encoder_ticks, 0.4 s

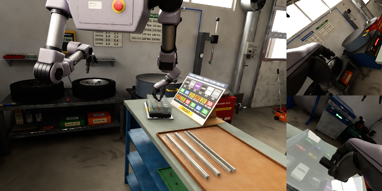R joints 31 0 53 37 -94 -106, 503 -176 103, 1 2 -100, -26 97 2, 12, tips 14 31 124, 21 59 125, 5 58 125, -12 43 56, -28 40 51. L joints -25 5 135 0 -45 -2, 408 288 310, 47 8 -88, -88 10 -46, 96, tips 15 12 123, 26 -105 124, 5 -106 125, -16 -106 122, -40 -102 103. Torso joints 714. Base. Camera -771 -263 508, 94 15 -29, 17 -98 5
2402,2052,2648,2468,982,841,12,14,31,124,21,59,125,5,58,125,-12,43,56,-28,40,51,1763,2104,3585,2045,1536,2022,96,15,12,123,26,-105,124,5,-106,125,-16,-106,122,-40,-102,103,714,0,0,2048

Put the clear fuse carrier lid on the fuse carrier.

2405,2052,2633,2467,993,834,0,19,64,109,20,43,118,5,43,118,-12,43,56,-27,40,51,1764,2104,3584,2045,1536,2022,96,15,12,123,26,-105,124,5,-106,125,-16,-106,122,-40,-102,103,714,0,0,2048
